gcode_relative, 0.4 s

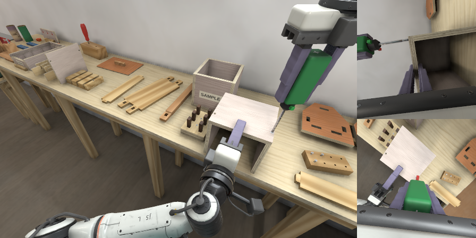R 462 -251 280, 1 -1 -100, 3 -100 1, 42. L 490 -173 151, 87 -49 0, 0 0 -100, 12. Base. Head 0 43. Camera 150 1 498, 73 0 -68, 0 -100 0

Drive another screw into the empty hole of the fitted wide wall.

T1 G91 G1 X1.2 Y-37.5 Z17.7 A-2.1 B2.5 C-0.8 S31.5
T2 G91 G1 X0.0 Y0.0 Z0.0 A0.0 B0.0 C0.0 S0.0
